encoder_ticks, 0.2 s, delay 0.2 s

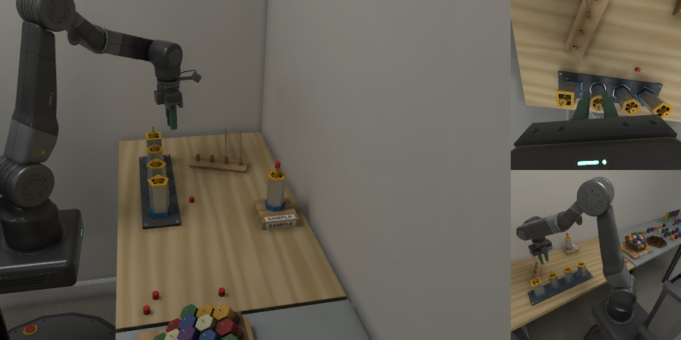R joints -42 27 84 -1 68 29, 459 269 999, 3 1 -100, 23 -97 0, 22. Torso joints 410. Base. Camera 391 -1177 1672, 20 84 -50, 98 -21 4
1569,2355,3002,2039,2818,2381,22,410,0,0,2048

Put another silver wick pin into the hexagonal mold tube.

1624,2491,2775,2043,2916,2324,22,410,0,0,2048
